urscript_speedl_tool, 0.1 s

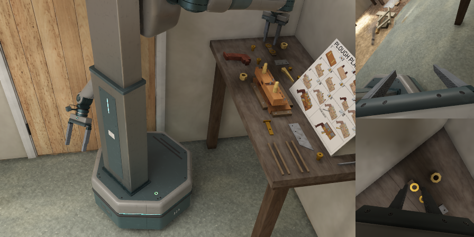R 532 1004 1741, 0 100 0, 82 0 -58, 48. L -498 1454 1354, -18 77 -61, -79 26 56, 128. Base. Camera 1845, 2 67 74, 100 -3 0

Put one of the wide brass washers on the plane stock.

speedl(in_tool([0.004, -0.001, 0.046, 0.00, 0.00, 0.00]), a=5) # right
rq_move(160) # right
speedl(in_tool([0.000, 0.000, 0.000, 0.00, 0.00, 0.00]), a=5) # left
rq_move(0) # left
set_base([0.000, 0.000, 0.00])
